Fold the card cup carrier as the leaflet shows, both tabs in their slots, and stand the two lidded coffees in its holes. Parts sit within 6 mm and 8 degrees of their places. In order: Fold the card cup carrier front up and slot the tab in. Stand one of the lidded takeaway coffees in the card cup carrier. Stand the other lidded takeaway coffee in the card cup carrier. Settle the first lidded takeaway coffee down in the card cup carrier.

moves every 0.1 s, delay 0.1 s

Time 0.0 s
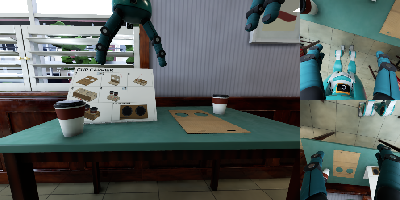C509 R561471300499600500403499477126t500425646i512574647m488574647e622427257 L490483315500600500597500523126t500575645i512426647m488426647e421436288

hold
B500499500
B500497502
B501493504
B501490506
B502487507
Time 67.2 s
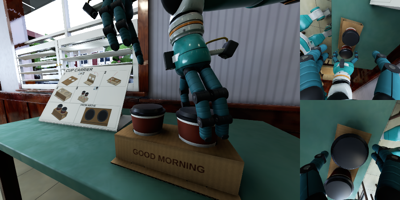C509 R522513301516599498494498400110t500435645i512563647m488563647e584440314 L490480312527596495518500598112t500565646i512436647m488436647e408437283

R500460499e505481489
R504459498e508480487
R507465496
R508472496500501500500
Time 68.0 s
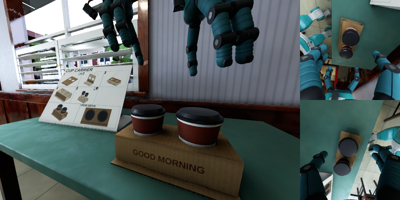C509 R525489299516599498494498400113t500434645i512564647m488564647e590430306 L490480312527596495518500598112t500565646i512436647m488436647e408437283

hold
hold
R500500500
hold
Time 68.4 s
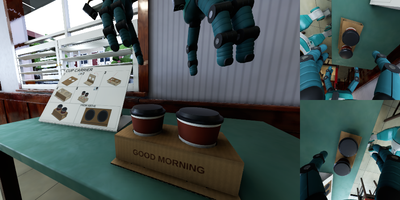C509 R525489299516599497494498400113t500434645i512564647m488564647e590430306 L490480312527596495518500598112t500565646i512436647m488436647e408437283

hold
hold
hold
hold
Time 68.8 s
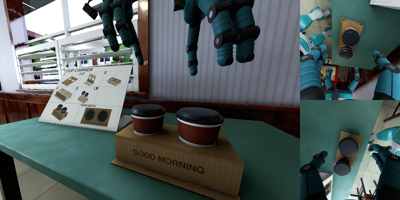C509 R525489299516599497494498400113t500434645i512564647m488564647e590430306 L490480312527596495518500598112t500565646i512436647m488436647e408437283

done
